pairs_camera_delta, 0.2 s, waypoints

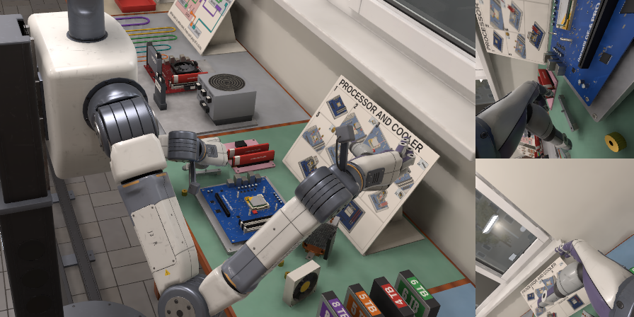R 257 -34 1155, 7 -47 88, 99 12 -1, 96, tips 15 -12 123, 21 106 124, 4 106 125, -13 107 122, -28 104 102. L -85 19 1695, -27 23 94, -95 10 -30, 70, tips 15 13 123, 15 -101 125, 6 -43 74, -10 -40 66, -22 -39 60. Camera 1008, 8 -82 -56

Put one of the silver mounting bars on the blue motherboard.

R: position x=+0 y=+0 z=+0 | L: position x=-2 y=+14 z=+9 rotation rx=+0.0 ry=+0.1 rz=-0.1 grip=+1 index index_x=+0 index_y=-4 index_z=-2 middle middle_x=+0 middle_y=+0 middle_z=+1 ring ring_x=+0 ring_y=+0 ring_z=+0 little little_x=+0 little_y=+0 little_z=+1
